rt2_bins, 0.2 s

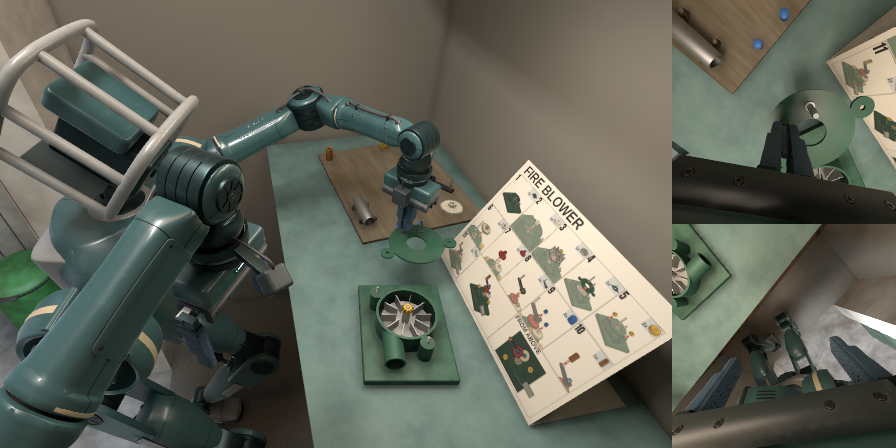R 277 -221 303, -1 0 -100, -35 -94 0, 110. L 541 163 135, -1 0 -100, 77 -63 0, 7. Base. Camera 416 -517 733, -3 75 -67, 100 5 1

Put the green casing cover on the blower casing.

0 128 128 128 128 128 128 0 132 91 132 128 128 56 255 128 128 128
